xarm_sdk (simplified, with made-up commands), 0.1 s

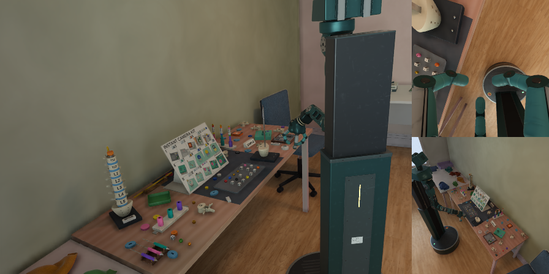R 403 98 141, 14 15 -98, -65 -73 -20, 47, tips 0 -32 137, 27 16 136, -27 16 137. Base. Camera -1244 540 841, 94 3 -33, -1 -99 -12
arm.set_servo_cartesian([402.5, 98.2, 141.5, -168.2, 0.0, -41.9])
arm.set_gripper_position(271)
arm.move_thumb(0.0, -32.1, 136.9)
arm.move_index(27.4, 15.8, 136.5)
arm.move_middle(-27.4, 15.8, 136.6)
base.move(0.0, 0.0, 0.0)

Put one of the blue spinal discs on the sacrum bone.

arm.set_servo_cartesian([402.4, 98.1, 141.7, -168.2, 0.0, -41.9])
arm.set_gripper_position(274)
arm.move_thumb(0.0, -32.1, 137.0)
arm.move_index(28.0, 15.6, 136.6)
arm.move_middle(-28.0, 15.6, 136.7)
base.move(1.8, 0.0, 0.3)
